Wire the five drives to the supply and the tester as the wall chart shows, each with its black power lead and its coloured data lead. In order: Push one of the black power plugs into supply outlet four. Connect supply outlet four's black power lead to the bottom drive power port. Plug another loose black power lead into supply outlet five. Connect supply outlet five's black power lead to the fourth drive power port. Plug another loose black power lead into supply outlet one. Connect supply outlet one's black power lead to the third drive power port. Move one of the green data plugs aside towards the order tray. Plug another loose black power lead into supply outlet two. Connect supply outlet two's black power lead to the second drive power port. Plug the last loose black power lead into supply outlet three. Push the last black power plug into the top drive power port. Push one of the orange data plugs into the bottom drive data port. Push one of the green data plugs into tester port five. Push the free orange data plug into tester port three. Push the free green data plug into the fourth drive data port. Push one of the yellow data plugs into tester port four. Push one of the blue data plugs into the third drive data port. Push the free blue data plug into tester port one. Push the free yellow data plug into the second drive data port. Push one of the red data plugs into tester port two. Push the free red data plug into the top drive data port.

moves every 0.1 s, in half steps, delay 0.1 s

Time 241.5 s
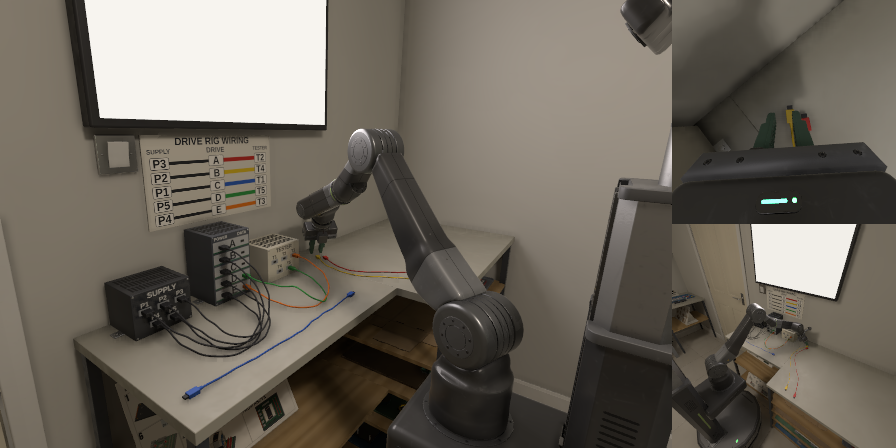C515 R484610573483587547594500533023e524514471

R501510506
R498506500
R494502497500500500500
R489500493
R487500493
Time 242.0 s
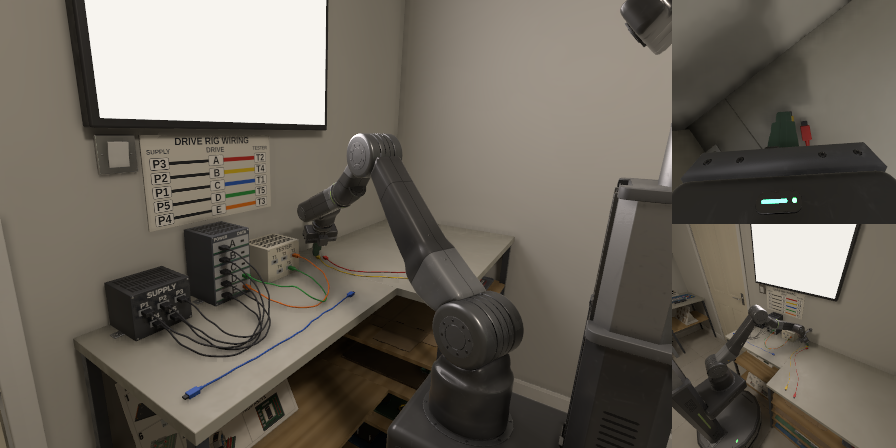C515 R484612575482587547593500536000e524516473

R489498493
R495492494
R500486496
R500486498
hold
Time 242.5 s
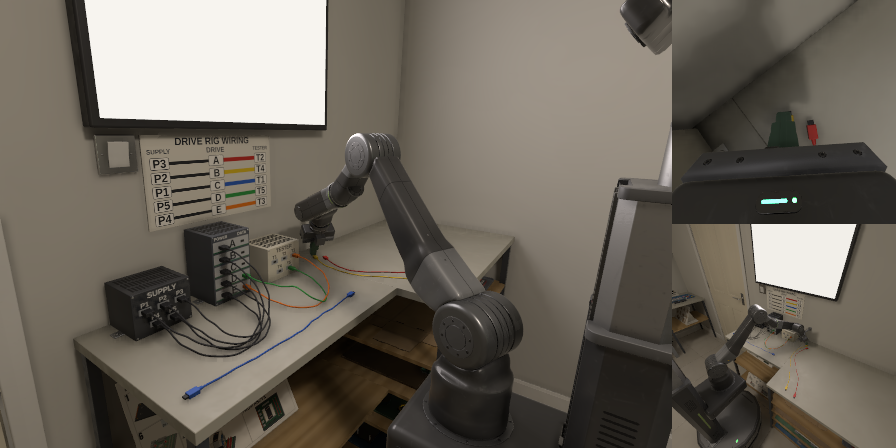C515 R482611574482587547593500536000e523516472

hold
hold
R509492489500500500523
R517486483
R517486484
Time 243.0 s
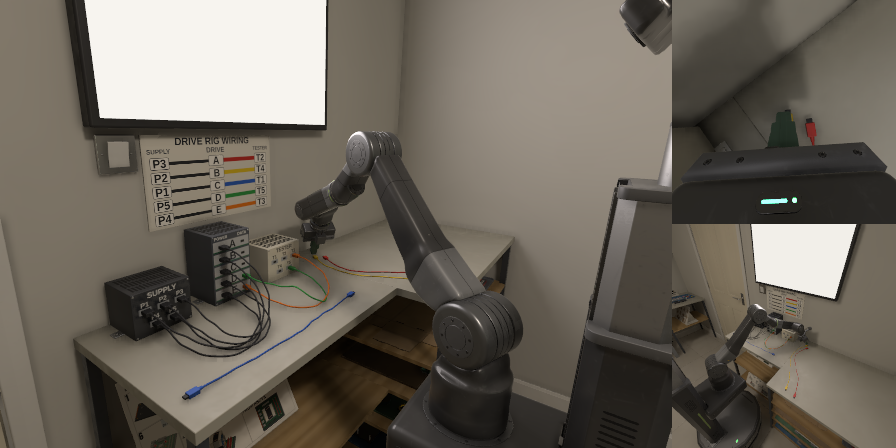C515 R483610573482587546593500536000e523515471

R511492489
R505494494
hold
R502498496
hold
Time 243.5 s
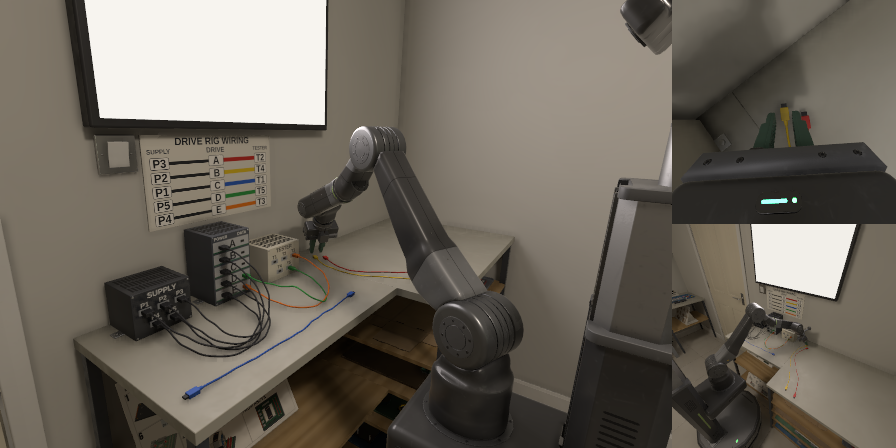C515 R485608571482587546593500536023e525512469

hold
hold
R500510502500496500500
R500524504500492500500
R500526504500492500500
R498518502
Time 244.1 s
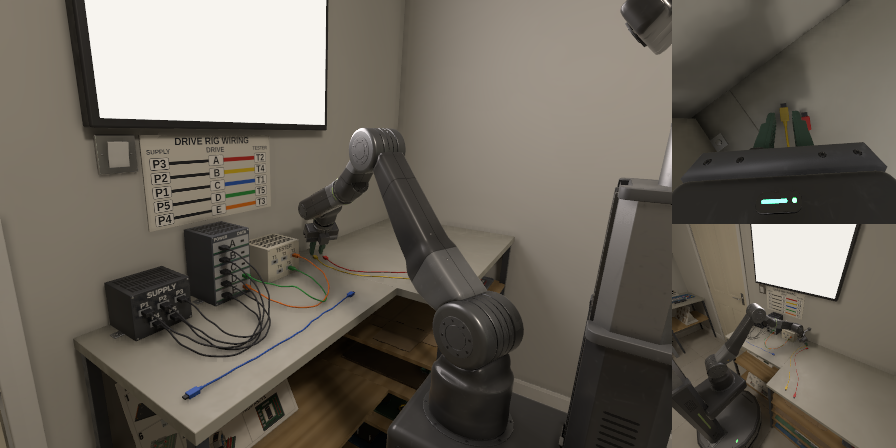C515 R485611572481587546592500539023e525513471

R500510500500496500500
R500506498
hold
R500500498
hold
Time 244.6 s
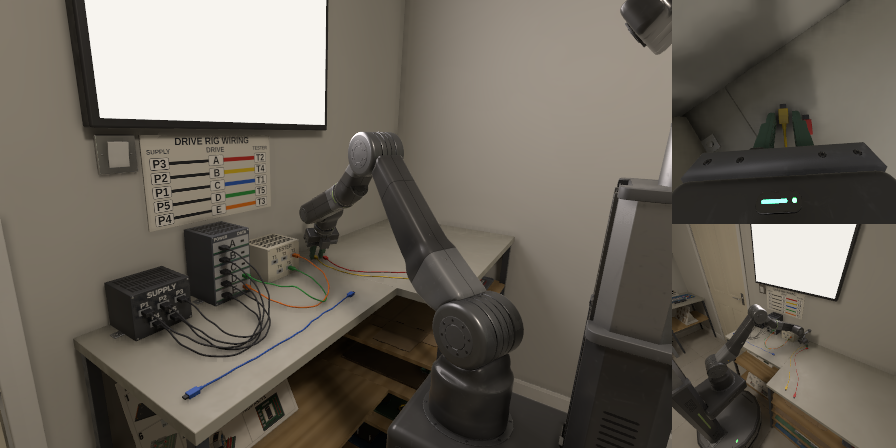C515 R485614572480587545591500541023e525515472

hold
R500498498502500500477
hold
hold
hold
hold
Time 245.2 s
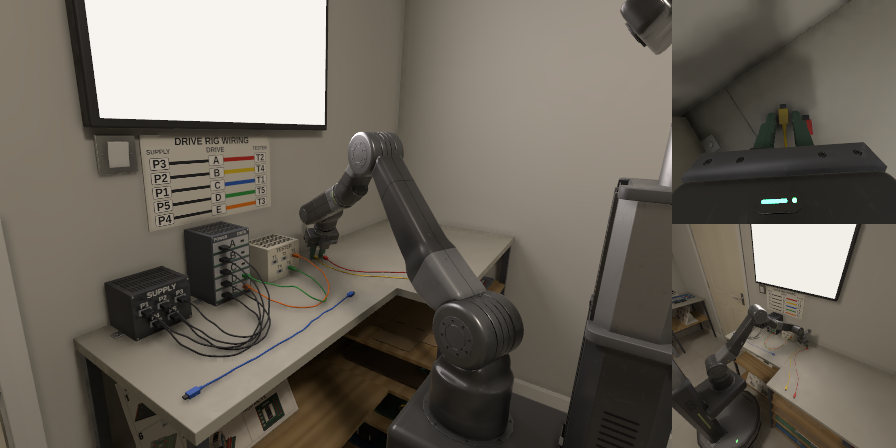C515 R485615573480587546591499541022e524515472

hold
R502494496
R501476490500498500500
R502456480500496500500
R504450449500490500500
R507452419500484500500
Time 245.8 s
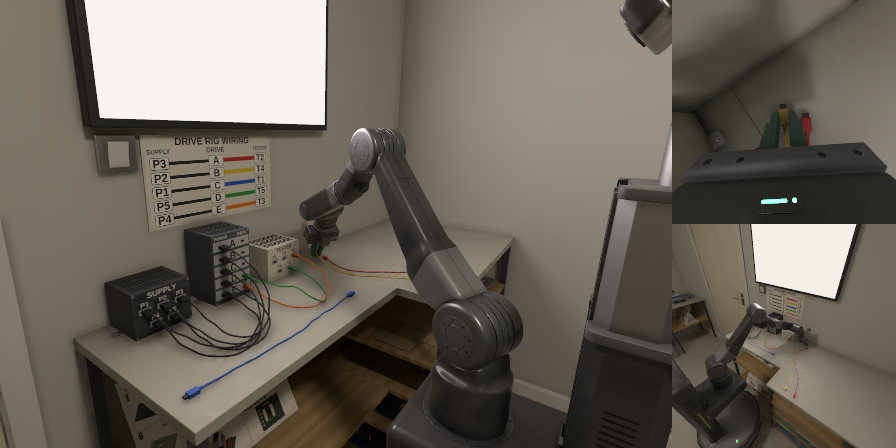C515 R485610571479587545590499543013e526512470

R509452397500480500500
R508456387498478500500
R506462383498476500500
R502468383498476500500
R490482388498474498500
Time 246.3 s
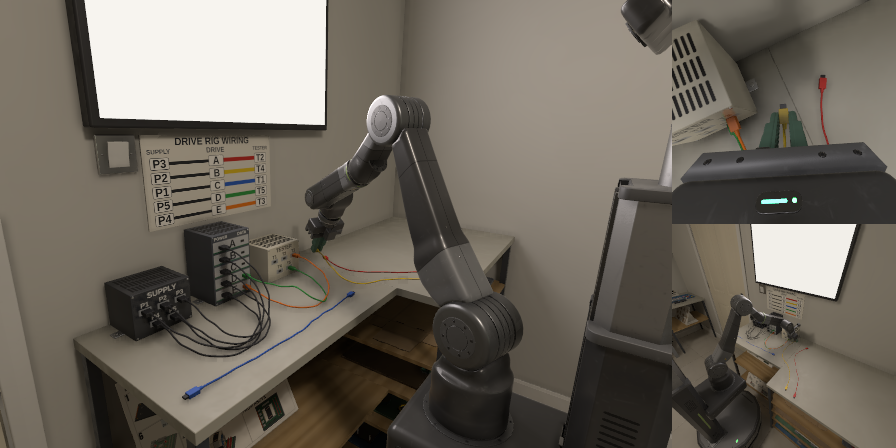C515 R486598544471587541581500559013e535496450

R479500399498474498500
R463526421498476500500
R451544442500476500500
R443552463500478500500
R440546479500482500500
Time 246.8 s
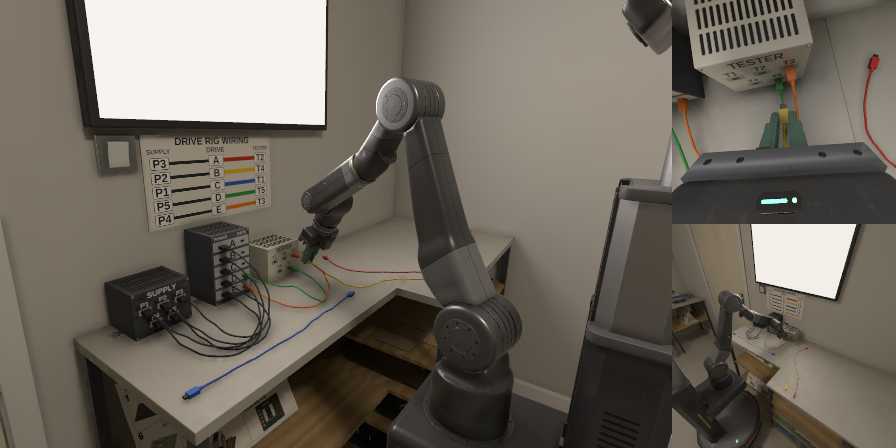C515 R479601520463587532565500576013e536491440

R449530492500488500500
R464516503
R478504506500498502500
R490500505
R496496504
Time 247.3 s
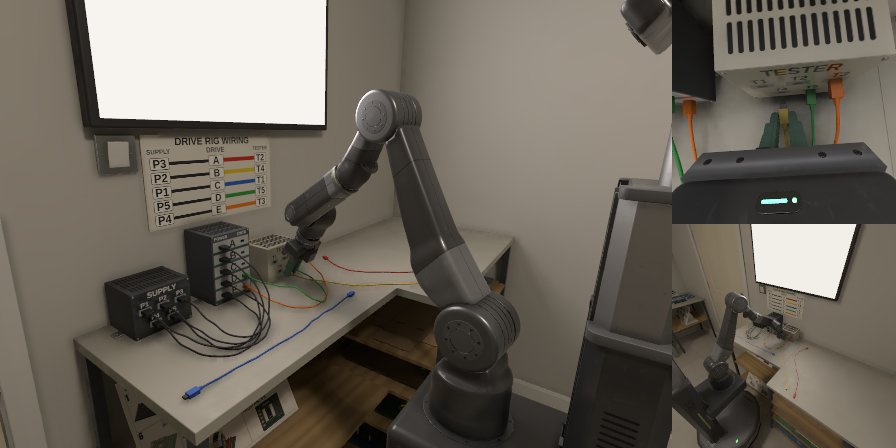C515 R467609519460587529558500582013e527496444

R498498502
hold
hold
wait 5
R496500504
R489500509
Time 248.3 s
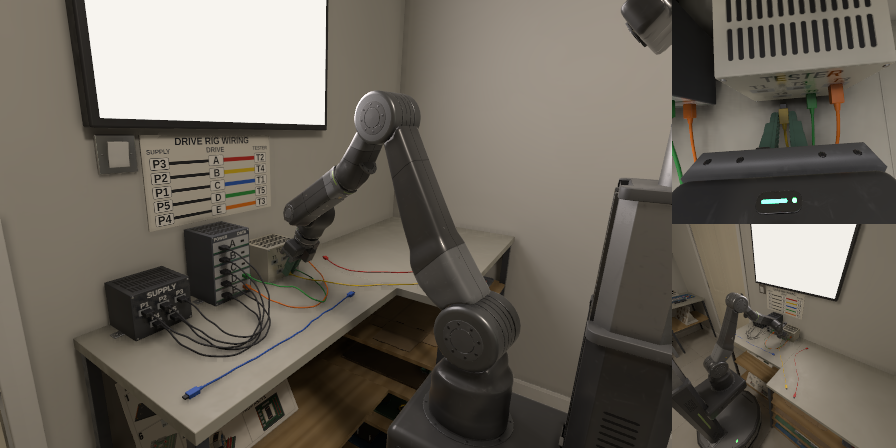C515 R466609520460587529558500582013e527496444

R487500509
R489498507
R489498507
R485500509
R479500514
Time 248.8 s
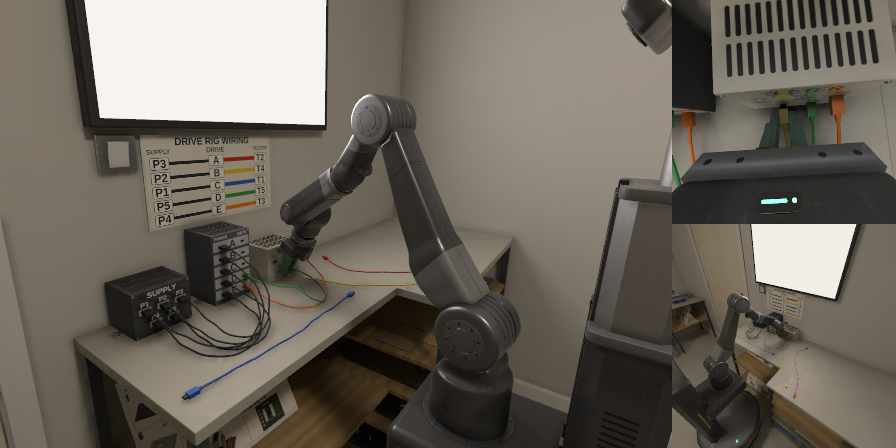C515 R463609522460587528558500582013e525498446

R475500518
hold
R485500511
R494500505
R504500498
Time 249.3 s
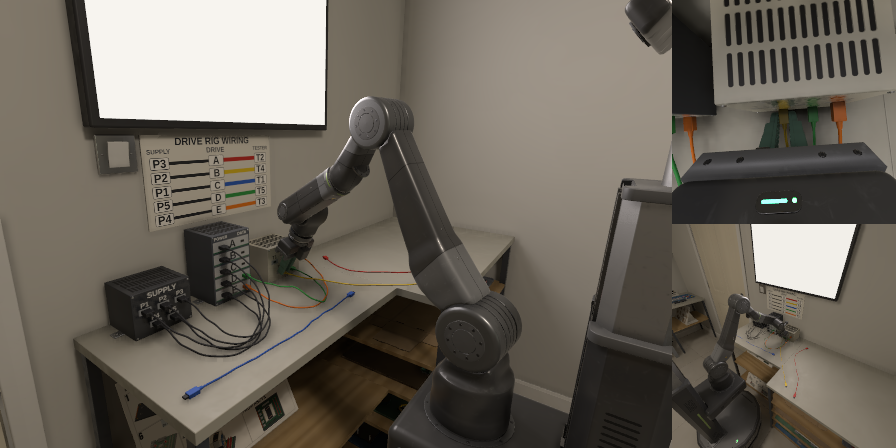C515 R462609522461588527558500582013e524499447

R506500497
R506500495
hold
hold
R502498498500500500500
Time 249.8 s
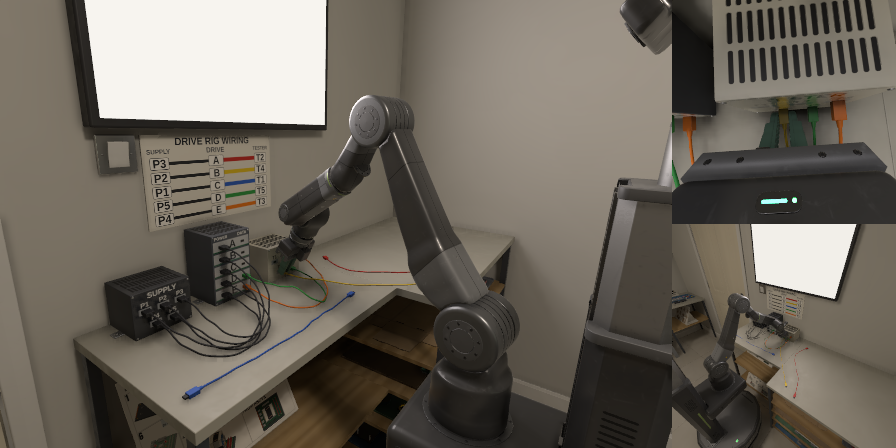C515 R462609522459587529558500582013e524498446

hold
hold
hold
R502498498
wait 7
R502498498500500500510
hold
hold
hold
R502496498
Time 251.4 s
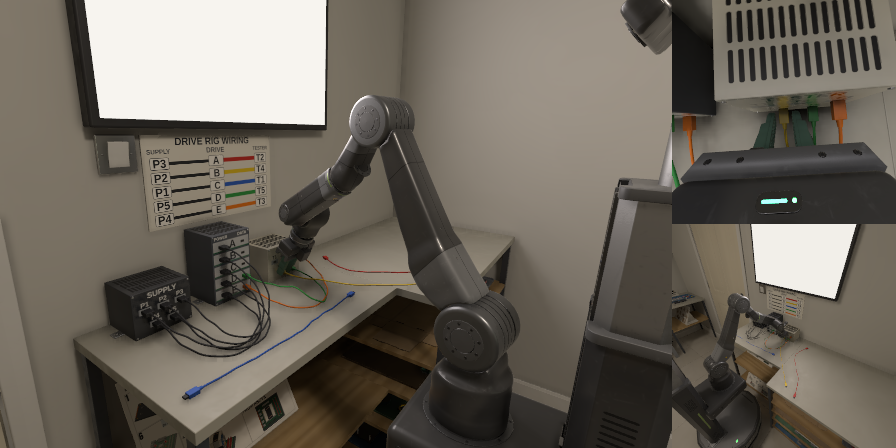C515 R462609522459587529558500582023e525498446

R509482487500498500500
R518466472498494498500
R515458442500484500500
R508464413500472500500
R505468391500466500500
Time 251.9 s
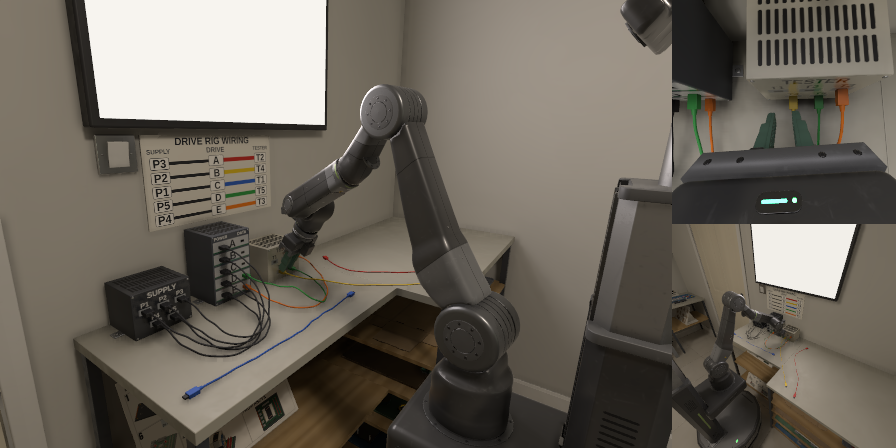C515 R465603513457587525551500586023e529493441

R502472381500462500500
R499474376500458500500
R499474376498458500500
R497476376498458500500
R495480376500458500500
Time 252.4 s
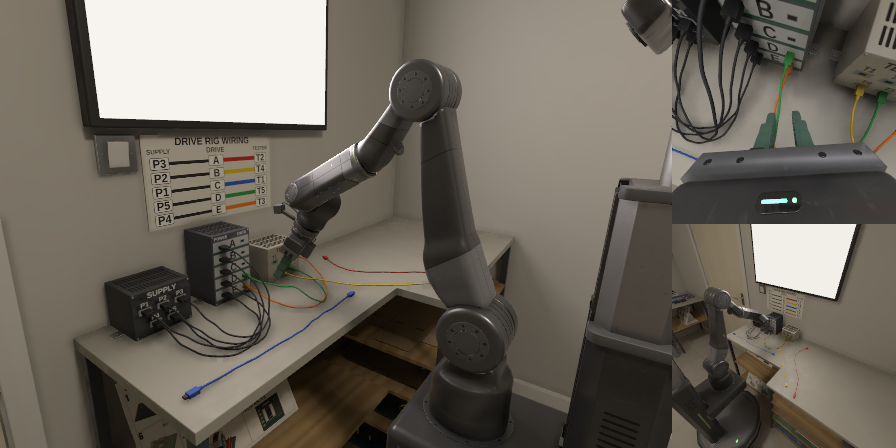C515 R465595481451587508517500599023e540485425

R491486376500458500500
R487490375498456500500
R483496375498456500500
R479502375498456500500
R473508378500456500500
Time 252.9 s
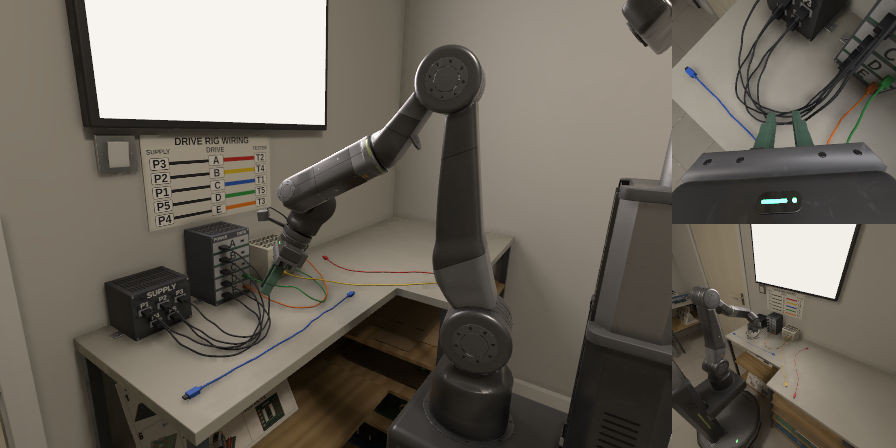C515 R461593448452587489477500597023e548482414

R468514380500456500500
R464522383498458500500
R460526387498458500500
R458528389498458500500
R458530389498460500500
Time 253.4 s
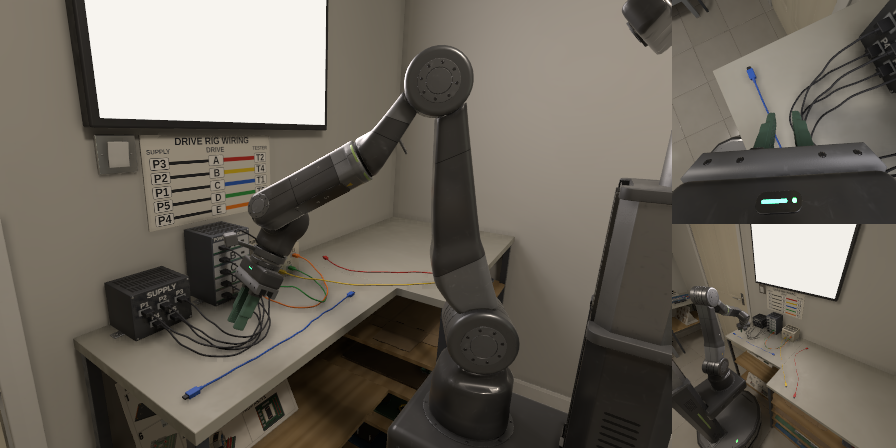C515 R452598417460587471441500581023e541483410

R463530401500464500500
R469528416500470500500
R477526442498480500500
R485522465498488502500
R492516483
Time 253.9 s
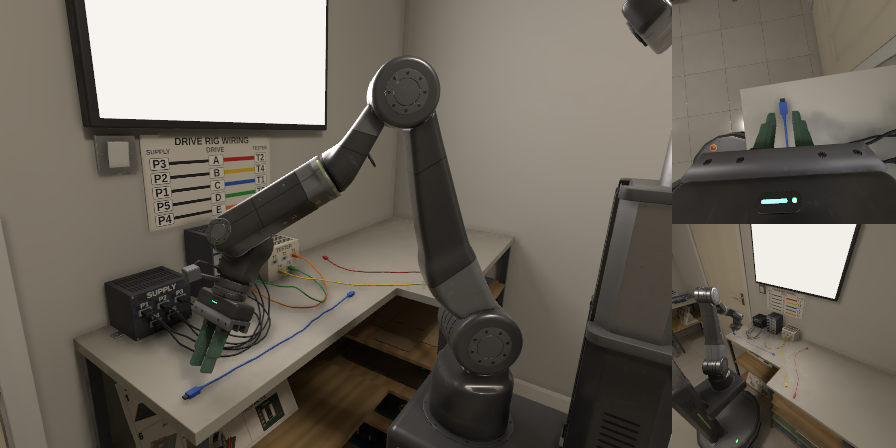C515 R443606395469587461422500563023e527488405

R495510492
R498506498
hold
R502500500500500500500
R502498500
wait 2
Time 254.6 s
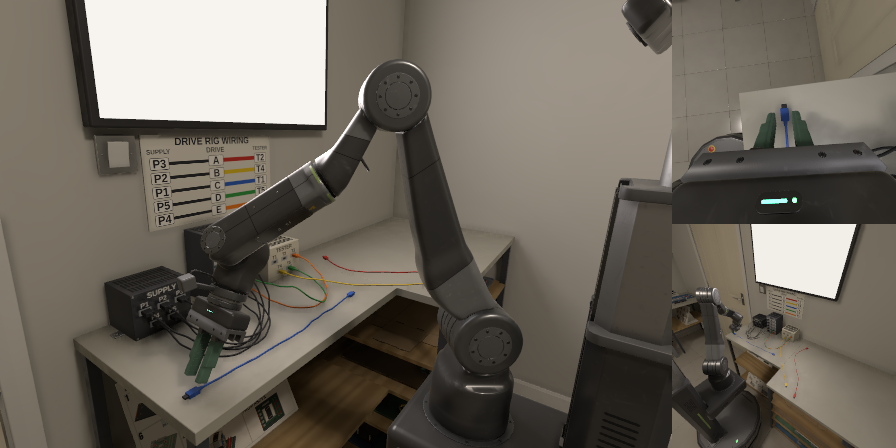C515 R442608393469587461421500561023e523489404

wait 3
R504500502
hold
R502498502
hold
hold
R500512498
R498526496
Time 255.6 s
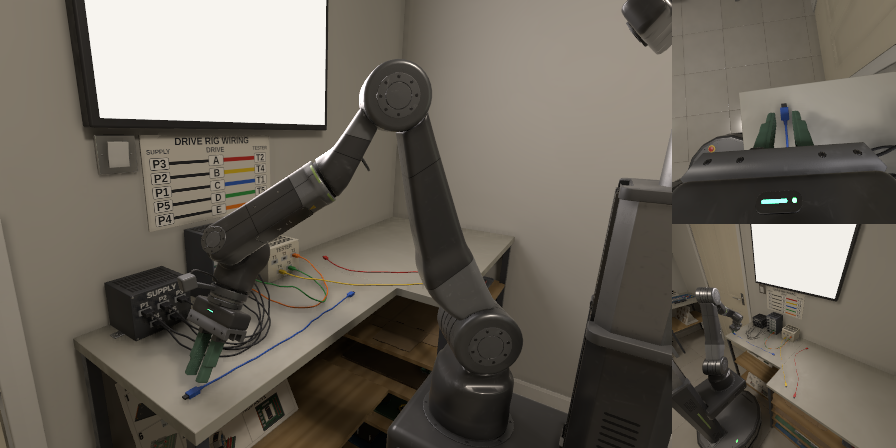C515 R442608394469587461421500561023e523489404

R496526496500498500500
R498518498
R500512500
R500508500
hold
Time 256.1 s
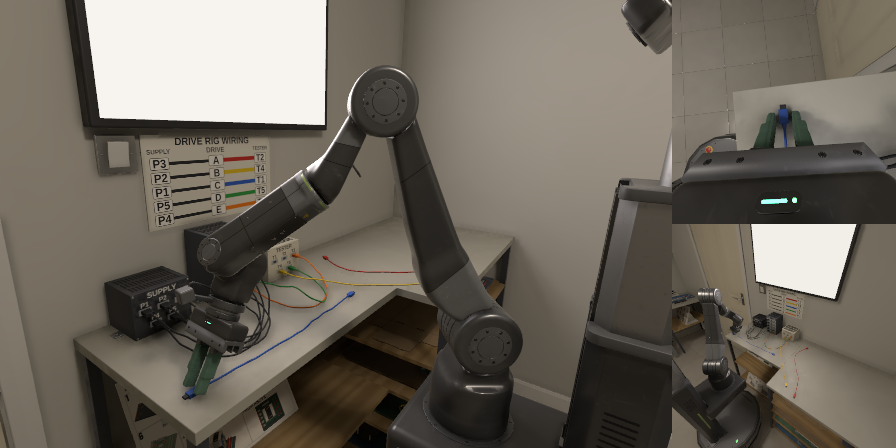C515 R441614393470587461421500561023e519492404

hold
hold
R502498500500500500477
hold
hold
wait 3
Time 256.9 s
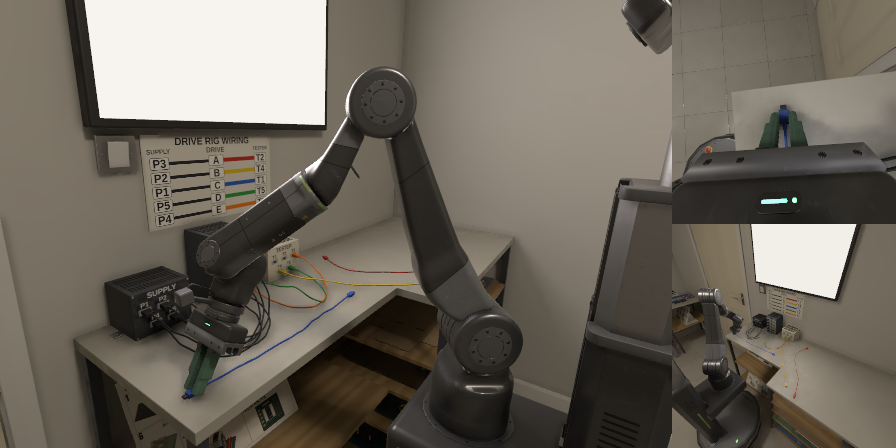C515 R441614393470587461421500561013e518492404

R502486502
R505464506498504502500
R510440519494516505500
R515424539489530509500
R521414556487540513500
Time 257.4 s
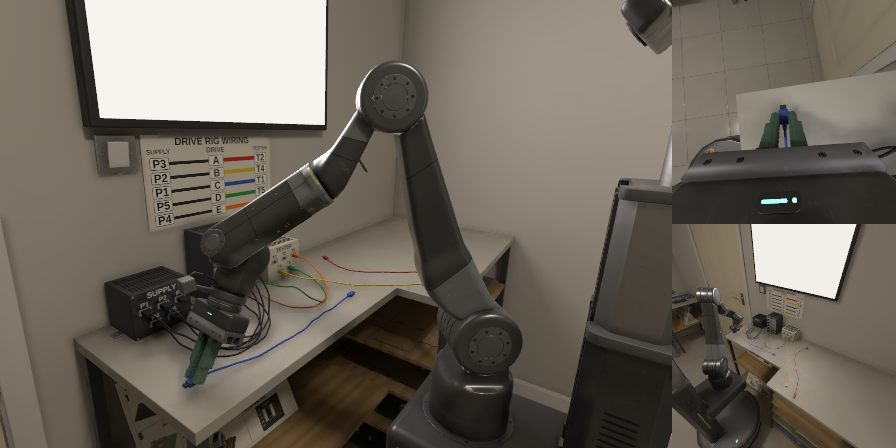C515 R441608394466586461424500565013e524489405

R524410566489546515500
R524412568491546513500
R521422562493540511500
R517436553495532508500
R514450543497526506500
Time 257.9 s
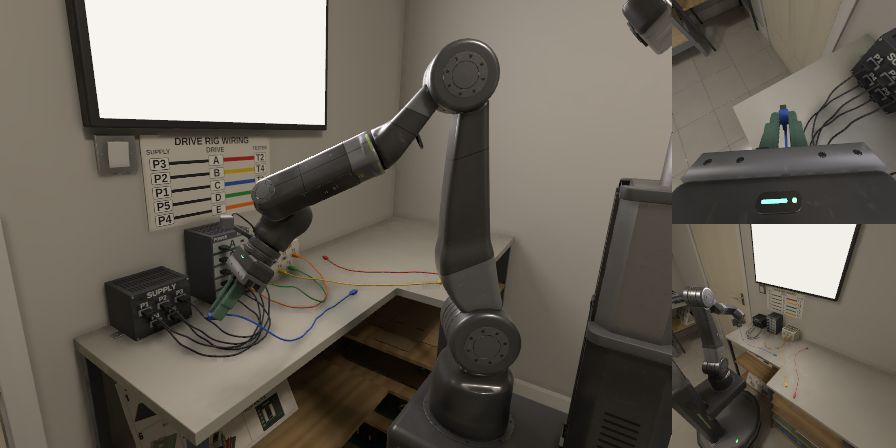C515 R447585411443577471455500589013e551481407

R514452545499530506500
R515448559499538506500
R518450571501546506500
R518460573500548504500
R516470567500546504500
